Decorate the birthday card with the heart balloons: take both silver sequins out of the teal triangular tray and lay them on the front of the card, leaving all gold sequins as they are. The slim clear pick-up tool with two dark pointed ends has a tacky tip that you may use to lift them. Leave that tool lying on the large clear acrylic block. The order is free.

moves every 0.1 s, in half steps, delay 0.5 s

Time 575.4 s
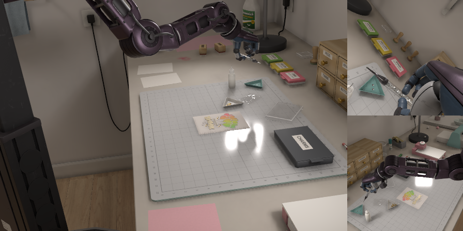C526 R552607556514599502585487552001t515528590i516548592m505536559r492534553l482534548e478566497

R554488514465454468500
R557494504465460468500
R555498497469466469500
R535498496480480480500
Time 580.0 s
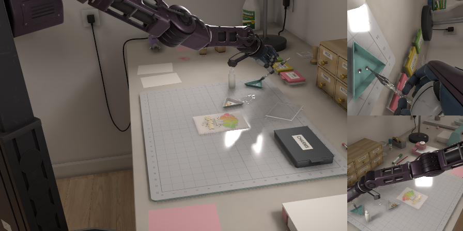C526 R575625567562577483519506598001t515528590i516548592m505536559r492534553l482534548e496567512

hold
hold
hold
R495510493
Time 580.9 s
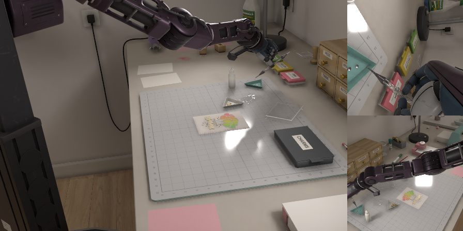C526 R575621566562577483520506598001t515528590i516548592m505536559r492534553l482534548e496567508

R499504502
R499502502
hold
hold
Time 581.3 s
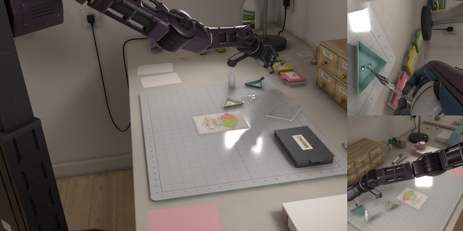C526 R574626564562577483519506598001t515528590i516548592m505536559r492534553l482534548e496568508

R496494499
R496490499
R496484499
R496478499
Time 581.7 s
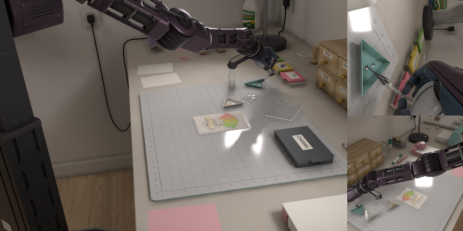C526 R575627565562577483520506598001t515528590i516548592m505536559r492534553l482534548e496568510

R497474500
R498474499
R498482499
hold
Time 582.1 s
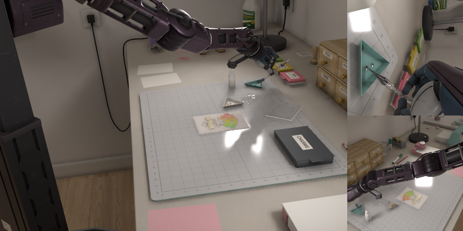C526 R574625565562577483519506598001t515528590i516548592m505536559r492534553l482534548e496568509

hold
hold
hold
R477482478
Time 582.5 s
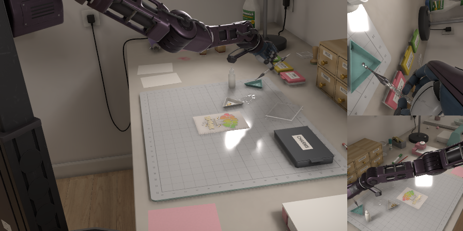C526 R574621564562577483520506598001t515528590i516548592m505536559r492534553l482534548e496568506

R452468454
R436466433
R428474427
R425484424
R424490426500500500500
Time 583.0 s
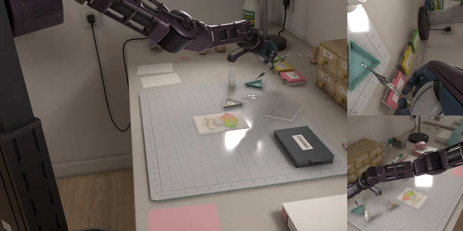C526 R573620563562577483520506598001t515528590i516548592m505536559r492534553l482534548e496570502

R427494425
R427498425
R425504424
R427508425
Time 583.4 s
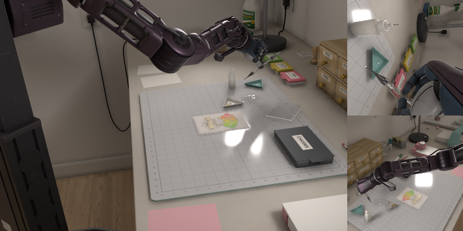C526 R558614547562576484519505598001t515528590i516548592m505536559r492534553l482534548e492574478

R425512424
R428516427
R432524432
R441528440
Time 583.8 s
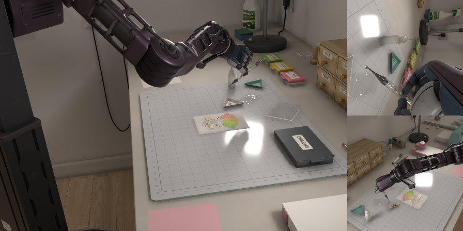C526 R545614533562576484519505598001t515528590i516548592m505536559r492534553l482534548e485573458

R453530453
R467528467
R482518485
hold
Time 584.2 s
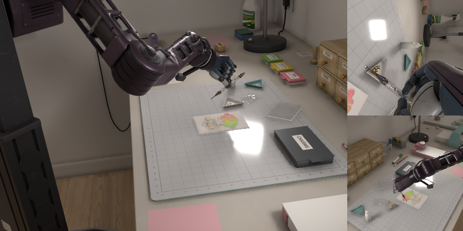C526 R531617518562577484519505598001t515528590i516548592m505536559r492534553l482534548e473570443

hold
hold
hold
hold
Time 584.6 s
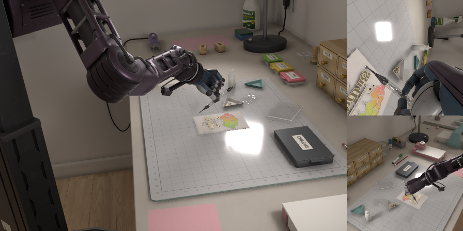C526 R523622511562577484520505598001t515528590i516548592m505536559r492534553l482534548e465570437

R502500504
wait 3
R497508500
R494516500
R494518500
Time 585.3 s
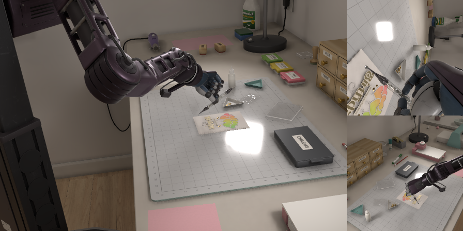C526 R524622511562577484520505598001t515528590i516548592m505536559r492534553l482534548e465570437

R496512502
R499508502
R500506503
R502504501
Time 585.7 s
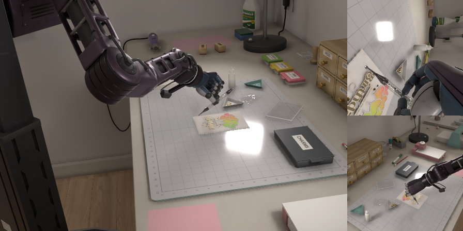C526 R523624511562576484520505598001t515528590i516548592m505536559r492534553l482534548e464571438

R502502501
R504500501
hold
R502494501
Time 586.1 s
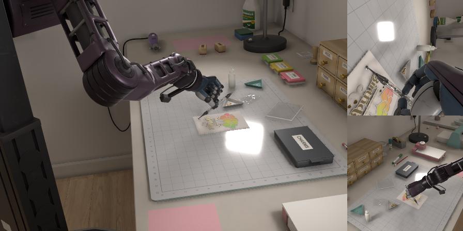C526 R523626511562576484520505598001t515528590i516548592m505536559r492534553l482534548e463572438

R502490501
R500478503
R499472502
R499478502
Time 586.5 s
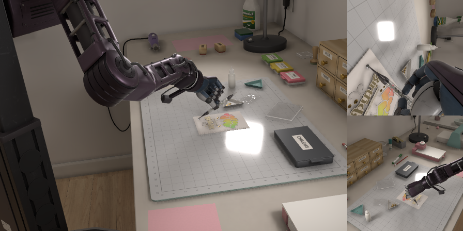C526 R524626511562576484520505598001t515528590i516548592m505536559r492534553l482534548e464572438

hold
hold
hold
R521482525
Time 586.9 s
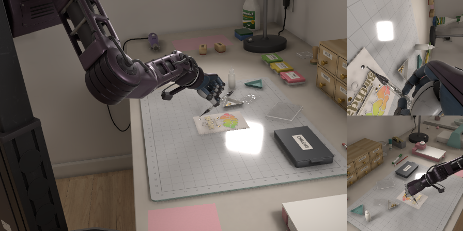C526 R524623511562577484520505598001t515528590i516548592m505536559r492534553l482534548e465570437

R544466550
R563464568
R567474575
R570480578
R569486576
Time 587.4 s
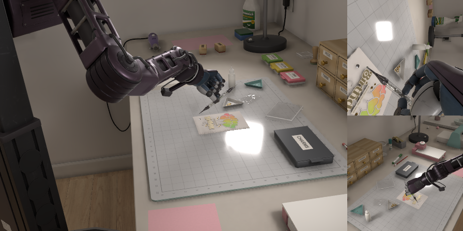C526 R525620512562577484520505598001t515528590i516548592m505536559r492534553l482534548e467569438

R568492578
R568496578
R569500579
R571502581
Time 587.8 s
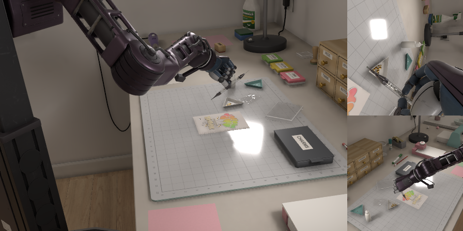C526 R537615525562576483520505598001t515528590i516548592m505536559r492534553l482534548e481571451

R569508579
R566512577
R562520573
R554524564
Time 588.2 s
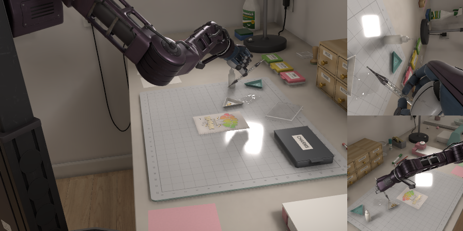C526 R552614541562577483520506598001t515528590i516548592m505536559r492534553l482534548e490573470

R541526550
R527524536
R512516520
hold
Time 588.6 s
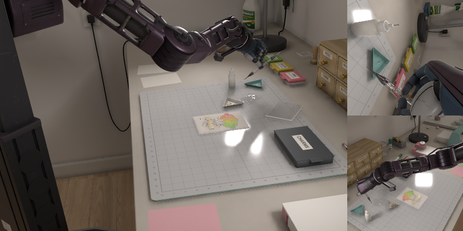C526 R569617558562577483520506598001t515528590i516548592m505536559r492534553l482534548e496571493

hold
hold
hold
hold
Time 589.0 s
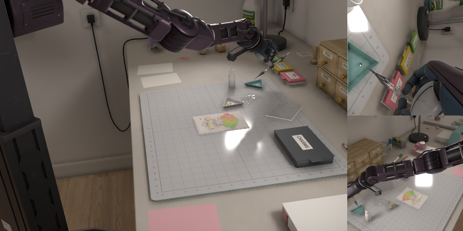C526 R575621566562577483520506598001t515528590i516548592m505536559r492534553l482534548e497566509

hold
R496498499
hold
hold
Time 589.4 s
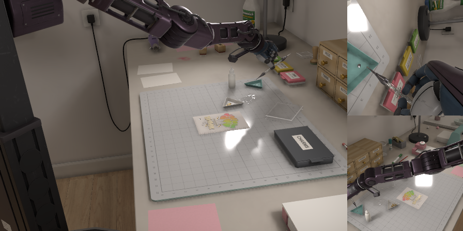C526 R575622567562577483520505598001t515528590i516548592m505536559r492534553l482534548e497566509

R496498499
hold
R497502500
R499510504
R500516506
R500514503
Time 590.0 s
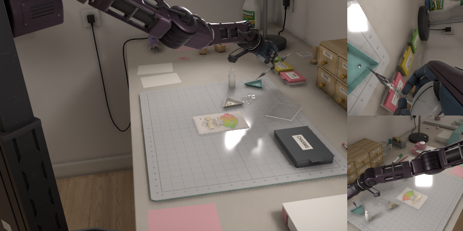C526 R575622566562577484519505598001t515528590i516548592m505536559r492534553l482534548e497566509

R499512502
R497508500
R498506499
R498504499
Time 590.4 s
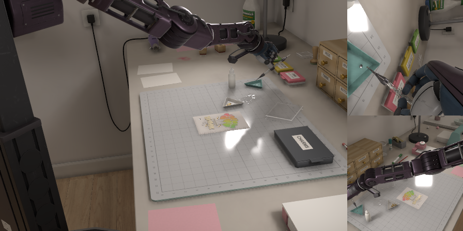C526 R575623567562577484519505598001t515528590i516548592m505536559r492534553l482534548e497566511

hold
R497500500
R497496500
R494492500
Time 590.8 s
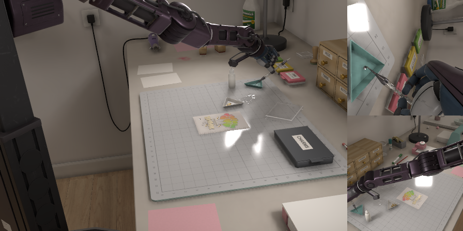C526 R576626567562577484519505598001t515528590i516548592m505536559r492534553l482534548e496565515

R494486500
R496480499
R497476497
R498474499
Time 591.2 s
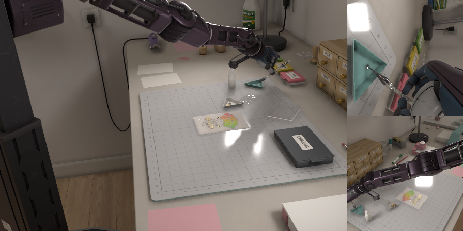C526 R576627567562577484519505598001t515528590i516547592m505536559r492534553l482534548e496564516

R497478500
R498488499
R498494499
hold
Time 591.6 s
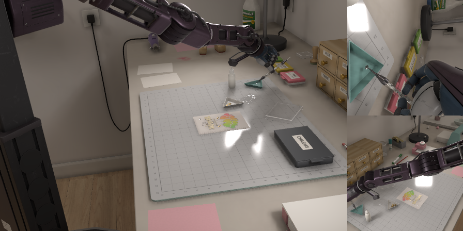C526 R576624567562577484519505598001t515528590i516548592m505536559r492534553l482534548e497565512

hold
R479486475
R460472448
R447468424
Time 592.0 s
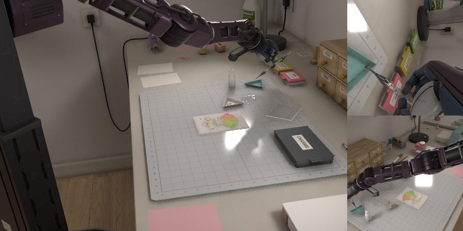C526 R576621567562577484519505598001t515528590i516548592m505536559r492534553l482534548e497565510

R440472416
R436482412
R434488413e473502386
R434492410e469494388
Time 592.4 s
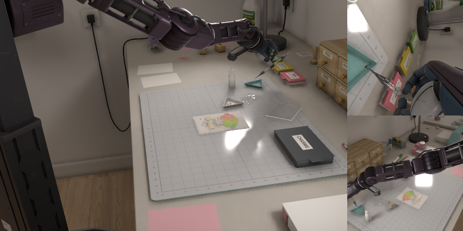C526 R573618563562576483520505598001t515528590i516547592m505536559r492534553l482534548e497569500

R437494410
R437498410
R437502413
R436506412
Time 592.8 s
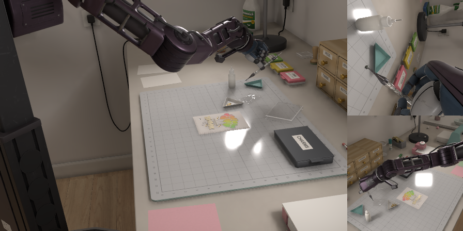C526 R560614545563576484519505598001t515528590i516547592m505536559r492534553l482534548e493572474

R436508412
R436510412
R439514414
R441520418
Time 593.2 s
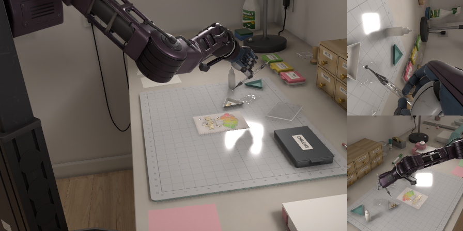C526 R546614524562576484519505598001t515528590i516547592m505536559r492534553l482534548e486567453

R447526424
R457528440
R468528454
R482518475
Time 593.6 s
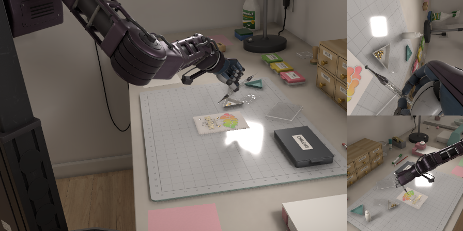C526 R535616508562577484519505598001t515528590i516547592m505536559r492534553l482534548e475561436

hold
R499502502
hold
hold
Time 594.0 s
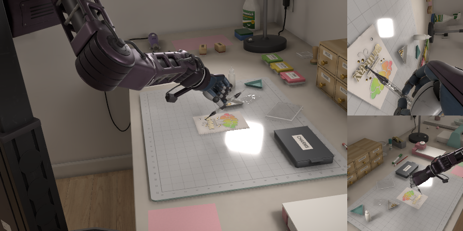C526 R526621495562576484519505598001t515528590i516547592m505536559r492534553l482534548e462560428

hold
hold
R502500504
hold
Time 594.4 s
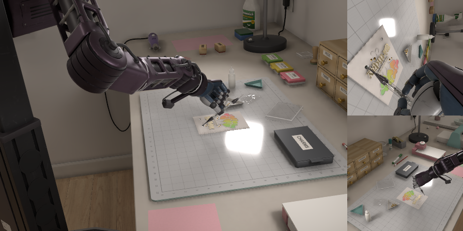C526 R525622493562576484520505598001t515528590i516547592m505536559r492534553l482534548e460560428

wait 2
R497508503
R496516502
R496516502
R497512500
R499508502
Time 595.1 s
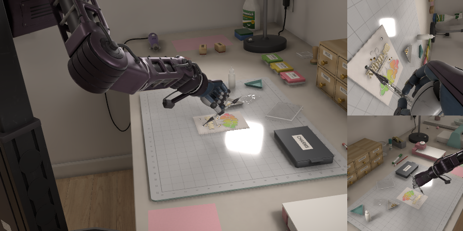C526 R526622494562577484520505598001t515528590i516547592m505536559r492534553l482534548e461560428

R500506503
R503504503
hold
R504498501
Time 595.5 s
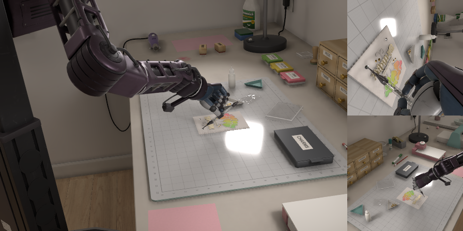C526 R525625493562576484520505598001t515528590i516547592m505536559r492534553l482534548e460562429

hold
R503496500
R502490501
R500478503
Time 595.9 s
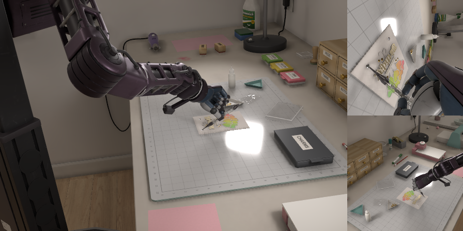C526 R526626493562576484520505598001t515528590i516547592m505536559r492534553l482534548e460562429

R497472503
R499478502
hold
R500498503
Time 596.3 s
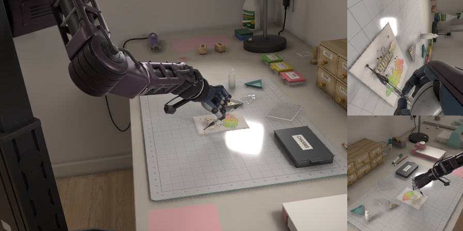C526 R526625493562576484520505598001t515528590i516547592m505536559r492534553l482534548e461561429

hold
R505498504500502500500
R529484506506522505500
R558472509514542512500
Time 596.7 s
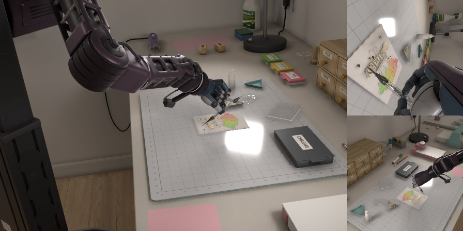C526 R526621493562577484520505598001t515528590i516547592m505536559r492534553l482534548e461559427

R573472512521556515500
R578482516524560518500
R574492521527560518500
R573496525527560518500
R571500528527560518500
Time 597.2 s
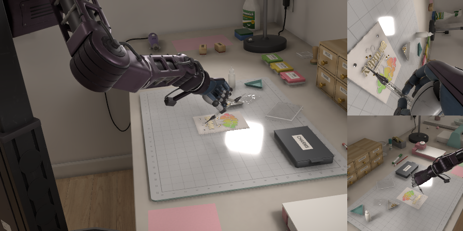C526 R530620494559578480529503596001t515528590i516547592m505536559r492534553l482534548e464561430

R569504530528560516500
R567512533530558517500
R565518534530558517500
R560524537528554516500
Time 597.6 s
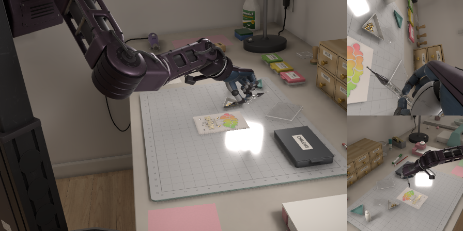C526 R547617497535590475570493571001t515528590i516547592m505536559r492534553l482534548e471572443

R554530535527550515500
R541538529522540511500
R527540520515528507500
R512526510507516504500
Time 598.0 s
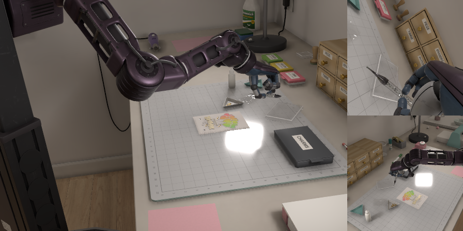C526 R559619503515597483592493539001t515528590i516547592m505536559r492534553l482534548e479580463

hold
R497500500
hold
hold
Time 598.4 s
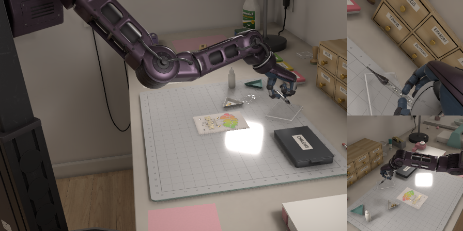C526 R569626510501600498600499506001t515528590i516547592m505536559r492534553l482534548e486580479

hold
hold
R498498499
hold
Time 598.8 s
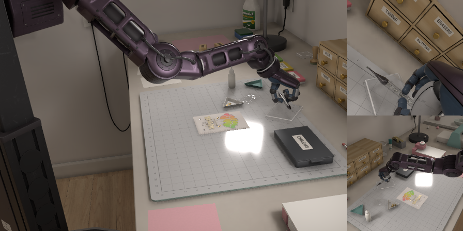C526 R570628511500600500600500502001t515528590i516547592m505536559r492534553l482534548e486580481

hold
R497498500
hold
R497504500
R497516497
R495522496
R497522497
R497516500
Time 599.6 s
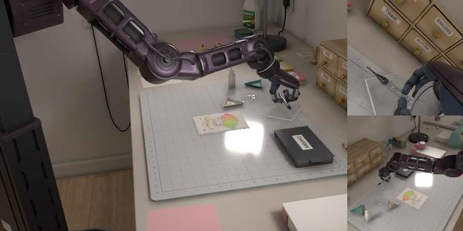C526 R570628511500600500600500502001t515528590i516547592m505536559r492534553l482534548e486580481

R497514500
R499508502
hold
hold
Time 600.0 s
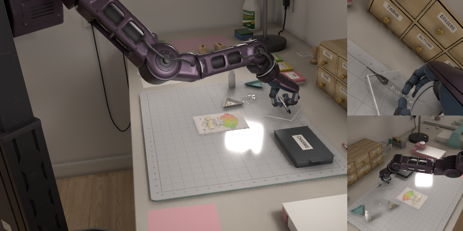C526 R570632510500600500600500502001t515528590i516547592m505536559r492534553l482534548e485581481

Rt500501500
Ri500499500
R497500500t500499500i500501500
Rt500497500i500503500
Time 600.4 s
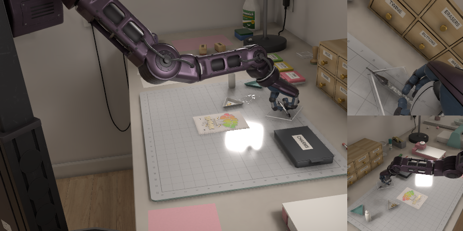C526 R570634510500600500600500502001t515528590i516547592m505536559r492534553l482534548e485581482

Rt500494500i500506500
Rt500493501i499508500m500500501r500500501l500500501
Rt499494500i498508500m500500502r500500502
Ri498506500m500500502l500500501
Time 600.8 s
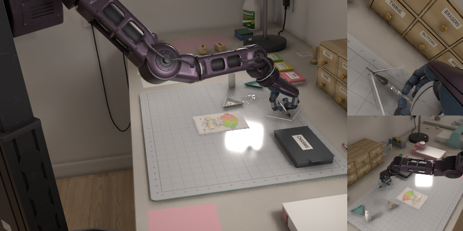C526 R570634510500600500600500502002t515528591i516547592m505536559r492534553l482534548e485581482

Ri498504500m500500502l500500501
Rt500501500i499500500r500500501l500499501
Rt500502500i500498500m500500499r500500499
Rm500500498l500500499
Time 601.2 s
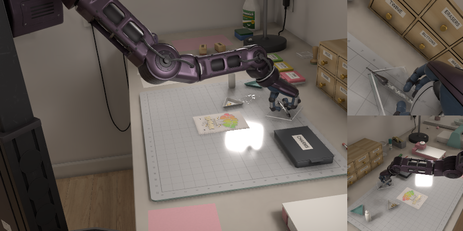C526 R570634510500600500600500502012t515522591i515555591m505536560r492534554l482534548e485581482

Ri500498500m500500498r500500498
R499496502
R499476502t500498500i500503500
R496452499t499492501i499508501m500500501r500500502l501500501
R487430497t498489501i499512500m500500502l500500501
R475420495t498492500i499509500m500500502l500500501
R470422495i499505500r500500501l500500501
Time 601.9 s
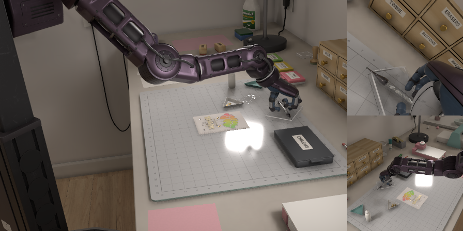C526 R570634510500600500600500502012t514522590i515556591m505536560r492534553l482533548e485581482

R468434494t500499499
R480462496t501499500
hold
R499498502
